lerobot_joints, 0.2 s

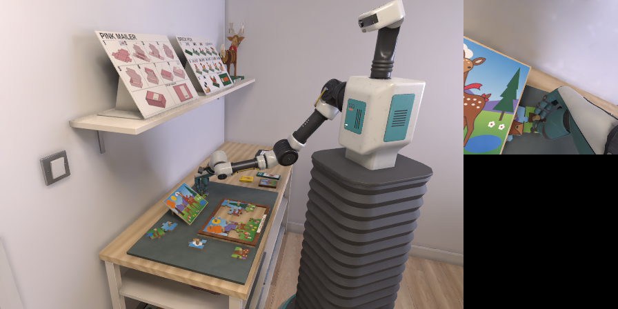R joints 21 22 56 -12 -57 60, 495 -512 40, 0 0 -100, 51 -86 0, 9, tips 15 34 125, 24 59 125, 7 58 126, -10 40 66, -21 39 59. Torso joints 431. Base. Camera 784 775 742, -31 -88 -36, -95 32 1
{"j1.pos": 21.3, "j2.pos": 21.6, "j3.pos": 56.4, "j4.pos": -11.8, "j5.pos": -57.2, "j6.pos": 60.0, "grip.pos": 9, "thumb_x.pos": 15.1, "thumb_y.pos": 34.3, "thumb_z.pos": 124.6, "index_x.pos": 23.5, "index_y.pos": 58.8, "index_z.pos": 125.5, "middle_x.pos": 6.7, "middle_y.pos": 57.6, "middle_z.pos": 125.8, "ring_x.pos": -9.7, "ring_y.pos": 40.0, "ring_z.pos": 66.0, "little_x.pos": -21.4, "little_y.pos": 39.1, "little_z.pos": 59.3, "t1.pos": 431.0, "forward.pos": 0.0, "left.pos": 0.0, "turn_left.pos": 0.0}

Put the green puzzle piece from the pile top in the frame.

{"j1.pos": 21.4, "j2.pos": 21.5, "j3.pos": 55.8, "j4.pos": -12.1, "j5.pos": -56.7, "j6.pos": 60.2, "grip.pos": 0, "thumb_x.pos": 15.1, "thumb_y.pos": 39.3, "thumb_z.pos": 124.6, "index_x.pos": 23.5, "index_y.pos": 53.8, "index_z.pos": 125.5, "middle_x.pos": 6.7, "middle_y.pos": 51.6, "middle_z.pos": 125.8, "ring_x.pos": -9.7, "ring_y.pos": 40.0, "ring_z.pos": 65.7, "little_x.pos": -20.7, "little_y.pos": 39.1, "little_z.pos": 58.9, "t1.pos": 431.0, "forward.pos": 0.0, "left.pos": 0.0, "turn_left.pos": 0.0}
